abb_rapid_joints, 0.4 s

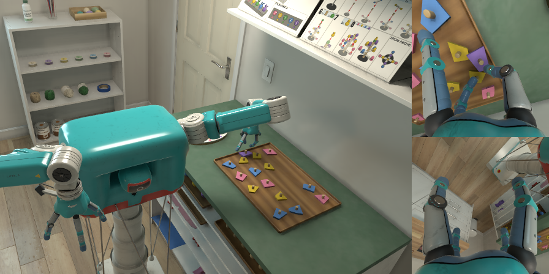R joints 115 78 -77 117 125 -98 -24, 341 -245 323, 0 0 -100, 0 100 0, 126, tips 0 -73 123, 72 0 123, 0 72 123, -72 0 123. L joints 103 79 112 112 78 60 35, -66 643 79, -1 0 -100, -95 -32 1, 21, tips 0 17 123, 90 0 114, 0 -17 123, -96 0 108. Torso joints 446. Base. Camera 1044 -318 1094, -69 44 -57, 48 87 9
T_ROB_R: MoveAbsJ [115.0,77.6,-76.8,117.4,125.3,-97.6,-23.5], vmax, fine, tool0;
T_ROB_R: g_MoveTo 126.1;
T_ROB_R: Set_thumb [0.0,-72.6,123.2];
T_ROB_R: Set_index [72.4,0.0,123.3];
T_ROB_R: Set_middle [0.0,72.4,123.3];
T_ROB_R: Set_ring [-72.4,0.0,123.3];
T_ROB_L: MoveAbsJ [103.4,78.5,112.0,111.9,77.6,60.3,35.2], vmax, fine, tool0;
T_ROB_L: g_MoveTo 20.8;
T_ROB_L: Set_thumb [0.0,16.9,123.2];
T_ROB_L: Set_index [90.1,0.0,113.8];
T_ROB_L: Set_middle [0.0,-17.4,122.8];
T_ROB_L: Set_ring [-96.3,0.0,108.4];
Set_torso [446.3];
Set_base [0.0,0.0,0.0];

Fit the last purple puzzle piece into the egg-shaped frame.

T_ROB_R: Set_index [72.3,0.0,123.3];
T_ROB_R: Set_middle [0.0,72.3,123.3];
T_ROB_R: Set_ring [-72.3,0.0,123.3];
T_ROB_L: MoveAbsJ [101.0,78.1,113.1,112.2,78.8,61.6,65.3], vmax, fine, tool0;
T_ROB_L: g_MoveTo 20.9;
T_ROB_L: Set_thumb [0.0,16.8,123.2];
T_ROB_L: Set_index [93.7,0.0,110.5];
T_ROB_L: Set_middle [0.0,-17.9,123.0];
T_ROB_L: Set_ring [-95.9,0.0,108.4];
Set_base [0.0,0.1,0.0];
